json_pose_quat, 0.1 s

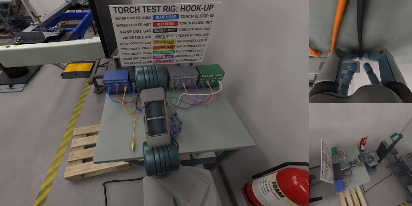R 369 9 27, -64 -33 -70, -11 -85 51, 31, tips 0 -24 157, 24 0 157, 0 26 157, -26 0 157. Base. Head -6 49. Camera 17 155 686, 66 -7 -75, -10 -100 0
{"arm": {"position": [0.369, 0.009, 0.027], "rotation": [0.231, 0.910, -0.141, -0.314], "gripper": 0.031, "thumb": [0.000, -0.024, 0.157], "index": [0.024, 0.000, 0.157], "middle": [0.000, 0.026, 0.157], "ring": [-0.026, 0.000, 0.157]}, "base": [0.000, 0.000, 0.000], "head": [-0.100, 0.849]}

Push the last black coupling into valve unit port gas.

{"arm": {"position": [0.368, 0.008, 0.024], "rotation": [0.232, 0.910, -0.140, -0.313], "gripper": 0.012, "thumb": [0.000, -0.016, 0.158], "index": [0.017, 0.000, 0.157], "middle": [0.000, 0.017, 0.157], "ring": [-0.017, 0.000, 0.157]}, "head": [-0.101, 0.849]}
